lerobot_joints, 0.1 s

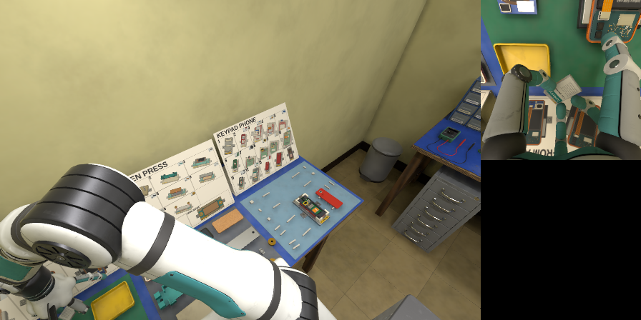R joints -45 41 97 0 42 7, 455 404 83, 0 0 -100, 78 62 0, 34, tips 0 -25 133, 93 -30 143, 15 20 133, -14 20 133, -93 -31 143. Torso joints 740. Base. Camera 8 140 849, 58 -44 -69, -60 -80 0
{"j1.pos": -45.5, "j2.pos": 40.6, "j3.pos": 96.8, "j4.pos": 0.4, "j5.pos": 42.3, "j6.pos": 6.8, "grip.pos": 22, "thumb_x.pos": 0.0, "thumb_y.pos": -25.3, "thumb_z.pos": 132.9, "index_x.pos": 92.9, "index_y.pos": -29.9, "index_z.pos": 143.0, "middle_x.pos": 14.6, "middle_y.pos": 20.4, "middle_z.pos": 132.6, "ring_x.pos": -14.5, "ring_y.pos": 20.5, "ring_z.pos": 132.9, "little_x.pos": -93.2, "little_y.pos": -30.8, "little_z.pos": 143.3, "t1.pos": 740.2, "forward.pos": 0.0, "left.pos": 0.0, "turn_left.pos": 0.0}

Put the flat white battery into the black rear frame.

{"j1.pos": -40.9, "j2.pos": 34.2, "j3.pos": 106.9, "j4.pos": -0.5, "j5.pos": 39.1, "j6.pos": -1.1, "grip.pos": 13, "thumb_x.pos": 0.0, "thumb_y.pos": -21.8, "thumb_z.pos": 130.4, "index_x.pos": 93.7, "index_y.pos": -29.8, "index_z.pos": 143.0, "middle_x.pos": 14.3, "middle_y.pos": 16.8, "middle_z.pos": 130.8, "ring_x.pos": -14.3, "ring_y.pos": 16.8, "ring_z.pos": 131.5, "little_x.pos": -93.1, "little_y.pos": -30.8, "little_z.pos": 143.4, "t1.pos": 740.2, "forward.pos": 0.0, "left.pos": 0.0, "turn_left.pos": 0.0}
